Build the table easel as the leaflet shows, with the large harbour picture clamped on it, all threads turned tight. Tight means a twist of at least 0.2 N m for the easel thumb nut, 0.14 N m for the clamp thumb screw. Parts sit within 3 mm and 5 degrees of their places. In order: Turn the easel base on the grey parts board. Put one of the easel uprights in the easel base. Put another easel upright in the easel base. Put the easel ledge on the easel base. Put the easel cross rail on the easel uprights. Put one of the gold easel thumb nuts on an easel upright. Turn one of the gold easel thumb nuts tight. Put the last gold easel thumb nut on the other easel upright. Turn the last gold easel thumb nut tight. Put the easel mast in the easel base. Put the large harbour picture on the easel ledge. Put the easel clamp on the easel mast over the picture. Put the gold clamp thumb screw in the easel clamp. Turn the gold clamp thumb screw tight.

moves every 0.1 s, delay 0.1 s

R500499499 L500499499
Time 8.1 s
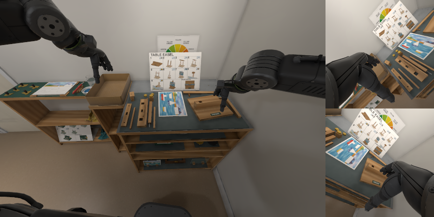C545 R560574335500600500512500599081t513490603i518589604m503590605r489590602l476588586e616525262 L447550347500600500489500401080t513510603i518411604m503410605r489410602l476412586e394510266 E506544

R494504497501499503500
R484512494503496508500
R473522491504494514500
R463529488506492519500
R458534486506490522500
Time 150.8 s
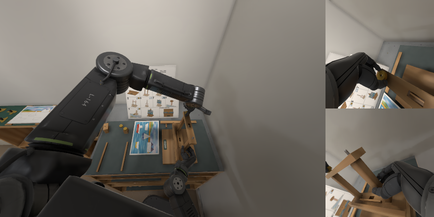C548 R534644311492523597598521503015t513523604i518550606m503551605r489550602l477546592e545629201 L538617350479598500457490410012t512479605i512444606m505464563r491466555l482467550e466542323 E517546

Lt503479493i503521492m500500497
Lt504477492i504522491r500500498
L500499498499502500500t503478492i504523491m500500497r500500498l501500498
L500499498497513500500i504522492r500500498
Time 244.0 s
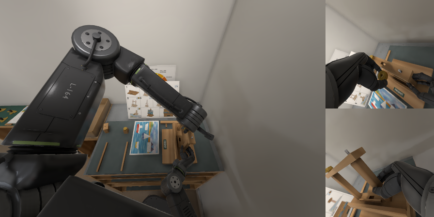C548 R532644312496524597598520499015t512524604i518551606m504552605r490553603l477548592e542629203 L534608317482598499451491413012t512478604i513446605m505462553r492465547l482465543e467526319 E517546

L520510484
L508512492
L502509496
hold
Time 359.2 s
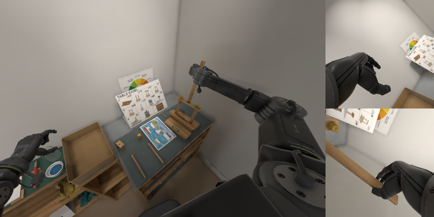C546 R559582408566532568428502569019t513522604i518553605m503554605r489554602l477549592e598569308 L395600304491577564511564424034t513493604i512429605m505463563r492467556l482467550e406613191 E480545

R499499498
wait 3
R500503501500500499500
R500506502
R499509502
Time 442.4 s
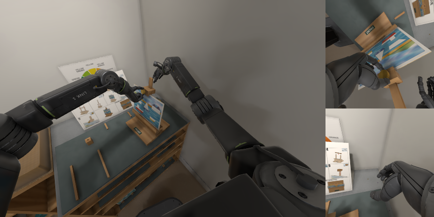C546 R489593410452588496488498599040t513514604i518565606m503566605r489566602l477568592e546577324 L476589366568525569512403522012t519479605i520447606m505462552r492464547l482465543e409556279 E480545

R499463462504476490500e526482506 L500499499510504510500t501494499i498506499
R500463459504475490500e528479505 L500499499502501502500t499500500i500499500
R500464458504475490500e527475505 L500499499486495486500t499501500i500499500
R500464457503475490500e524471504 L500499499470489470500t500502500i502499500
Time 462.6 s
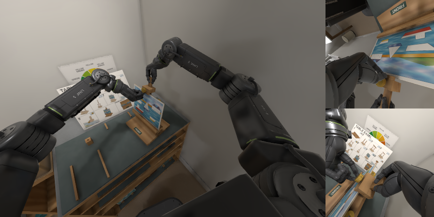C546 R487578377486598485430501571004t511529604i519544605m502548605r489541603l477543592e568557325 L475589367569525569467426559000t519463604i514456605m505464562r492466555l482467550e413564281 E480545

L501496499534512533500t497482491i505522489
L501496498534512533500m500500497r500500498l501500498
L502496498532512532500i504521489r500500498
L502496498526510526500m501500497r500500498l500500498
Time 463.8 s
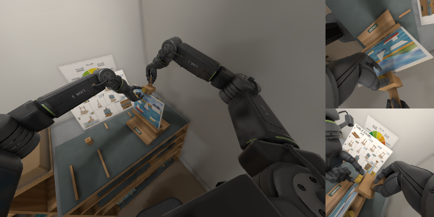C546 R487578377486598485430501571004t511529604i519544605m503548605r489541603l477543592e568557325 L475589367568525569484414548023t513486604i513438605m505464562r492466554l482467549e411560280 E480545

L501500498450482447500t496504500
L500500498450482447500t502495500
L500500498450482447500t505492501
L500499499450482447500t504493500
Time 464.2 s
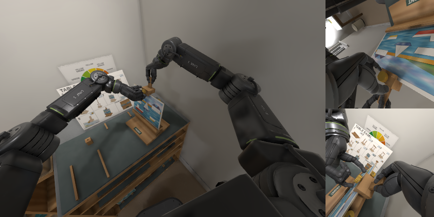C546 R487578377486598485430501571004t511529604i519544605m503548605r489541603l477543592e568557325 L476589366568525569438471573024t511488604i513437605m506464563r492466556l482467550e416570282 E480545

L500499499449482447500
L499499499449482447500
L498500499449482447500
L498500499449481447500
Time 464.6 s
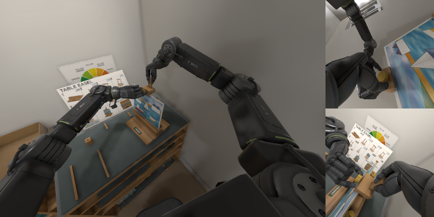C546 R487578377486598485430501571004t511529604i519544605m503548605r489541603l477543592e568557325 L476588367569525568430546554021t513484604i513437605m506464563r492466556l482467550e417583278 E480545

L498500499451482449500t500499500i500502500
L498500498459485457500t500496500i500504500
Rt505521492i498491496 L498501498469489468500i500504500
L498501498481493480500t500496500i500504500
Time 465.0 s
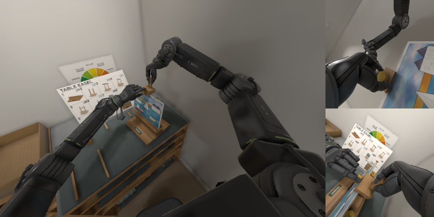C546 R487578377486598485430501571004t511529604i519544605m503548605r489541603l477543592e568557325 L476588367569525568457589511017t513481604i513440605m506464563r492466556l482467550e416596270 E480545

Lt500497500i500504500
Lt500497500i500504500
Lt500496500i500502500
Lt500501500i500501500
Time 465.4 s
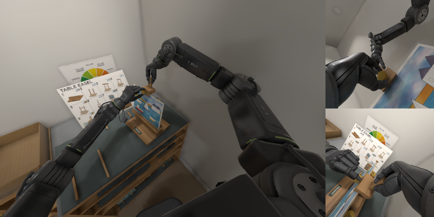C546 R487578377486598485430501571004t512530604i519544605m503548605r489541603l477543592e568557325 L476588367569524568465594502013t513479604i513443606m506464563r492466556l482467550e416598268 E480545

Lt501492498i501509497m500500499r500500499
L499499499502501502500t501484495i502517494m500500497r500500497l500500498
L499499499510504510500t502478493i503522492l501500498
L499500499520507520500m500500497
L499500499527510527500m500500497r500500498l501500498
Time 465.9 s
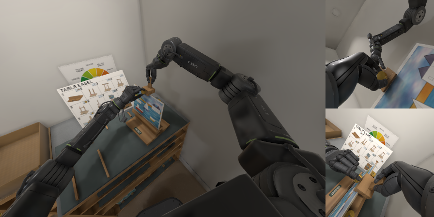C546 R487578377486598485430501571004t512530604i519544605m503548605r489541603l477543592e568557325 L476588367569524568458590510010t513478604i513445605m506464560r492466553l483467548e416596270 E480545

L499500499531511531500r500500498
L499500499532512533500m500500497r500500498l500500498
L499500499533512534500r500500498l500500498
L499499499533512534500
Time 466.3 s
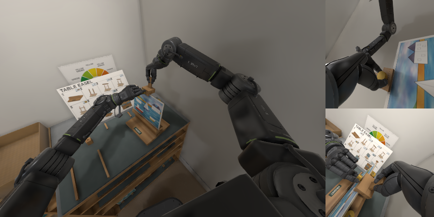C546 R487578377486598485430501571004t512530604i519544605m503548605r489541603l477543592e568557325 L476589367569524569433557548010t513477604i513445605m506463556r492467550l482467545e417587276 E480545

L499499499532512534500t501479493m500500498r499500498l500500498
L499499499532512534500
L499499499532512534500
L499499499533512533500m500499498r500499499l500499499
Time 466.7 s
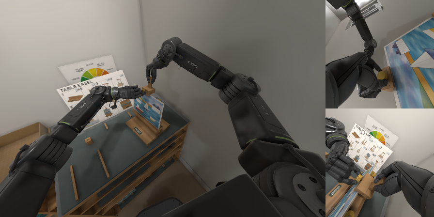C546 R487578377486598485430501571004t512530604i519544605m503548605r489541603l477543592e568557325 L476589367569524569427517567010t513477604i513445605m506463554r492467549l482467544e418578281 E480545

L499499499533512533500
L499499499533512533500
L499499498532512534500
L499499498532512534500
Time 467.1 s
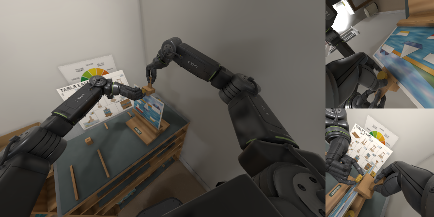C546 R487578377486598485430501571004t512530604i519544605m503548605r489541603l477543592e568557325 L476589367569524569439467572011t513477604i513445605m506462553r492466548l482466543e416570282 E480545

L499499498532511534500r500499499l500499499
L499499499533512534500
L499499499533512533500e489476497
L499499499533512533500
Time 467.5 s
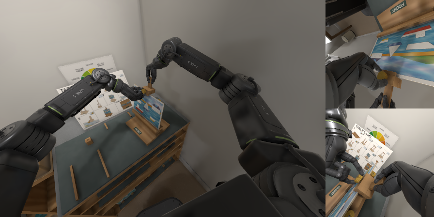C546 R487578377486598485430501571004t512530604i519544605m503548605r489541603l477543592e568557325 L476588367569524569467426558011t513478604i513445605m506462553r492465547l482465542e413564281 E480545

L500499498532512533500t500479493r500499500
L499499498532512534500
L500499498531511533500
L500499498525509526500
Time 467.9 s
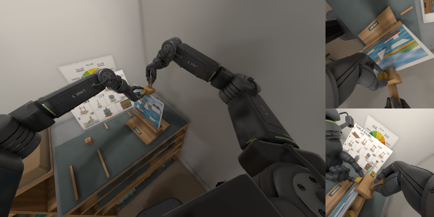C546 R487578377486598485430501571004t512530604i519544605m503548605r489541603l477543592e568557325 L475589367569524569504405530011t513478604i513445605m506462553r492464547l482465542e409556280 E480545

L500499498518507518500t500484495i503515495
Rm501491496 L500500499510504510500t500494499i501505499
L499500499502501502500t500501500i500499500
L499500499488495488500t500501500
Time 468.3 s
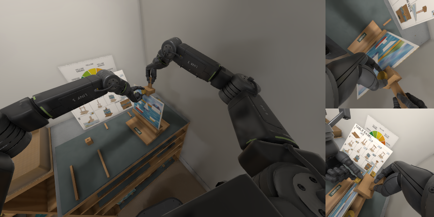C546 R487578377486598485430501571004t511530604i519544605m502548605r489541603l477543592e568557325 L476588367569524568520403514013t513479604i513444605m506462553r492464547l482465542e408554279 E480545

L499500499473490474500t500502500i500498500
L500500499462487462500t500502500i500498500
L500500498457485456500t500505500i500495500m500500502r500501501l500501501
L500500498456484454500t500504500m500501505r500501504l501502502
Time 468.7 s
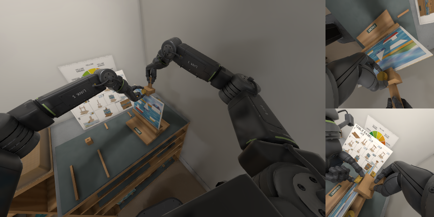C546 R487578377486598485430501571004t511530604i518544605m502548605r489541603l477543592e568557325 L476589367568525569480416550019t513483604i513440605m506463554r492465548l482465543e411559281 E480545

L500499498455484453500r500501503l500501503
L500499498455484453500i500498500m500500505r500501506l500501503
L500499498455484453500m499500505l500501505
L499499499455484453500
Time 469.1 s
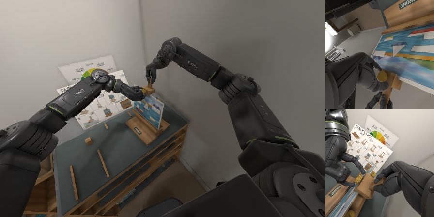C546 R487578377486598485430501571004t511530604i518544605m502548605r489541603l477543592e568557325 L476588367568525569439468573021t513485604i513437605m505463560r492466554l482467548e416568282 E480545

L499499499455484453500m500500503r500500502
L499499499455484453500t500499500
L499500499455484453500m500500501l500500501
L499500499455484453500
